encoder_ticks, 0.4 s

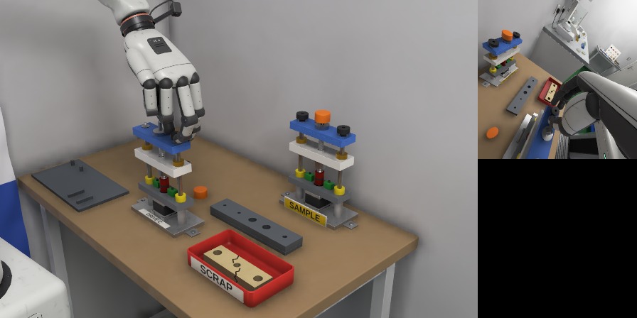R joints -20 17 102 -62 99 99, 545 46 219, -1 0 -100, -15 -99 0, 27, tips 21 42 176, 34 91 178, 9 91 177, -14 57 93, -30 56 84. Torso joints 531. Base. Camera -166 -754 651, 67 61 -42, 66 -75 -1
1817,2241,3213,1341,3176,3174,27,21,42,176,34,91,178,9,91,177,-14,57,93,-30,56,84,531,0,0,2048

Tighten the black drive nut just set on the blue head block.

1827,2046,3453,1344,2739,2965,27,21,43,176,34,91,178,9,91,177,-14,57,94,-30,56,84,531,0,0,2048
